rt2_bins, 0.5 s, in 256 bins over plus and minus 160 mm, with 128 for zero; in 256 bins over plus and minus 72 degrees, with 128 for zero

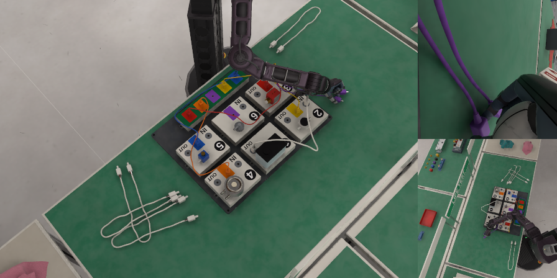R 444 -409 14, 57 -29 -77, 26 95 -17, 11, tips 13 23 105, 12 57 106, 6 36 62, -8 34 56, -18 33 50. Base. Camera 149 -1332 1486, -10 43 -90, 99 12 -5

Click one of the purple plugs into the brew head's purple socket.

0 128 128 128 128 128 128 255 128 131 128 129 123 128 128 128 128 128 128 128 128 128 128 128 128 128
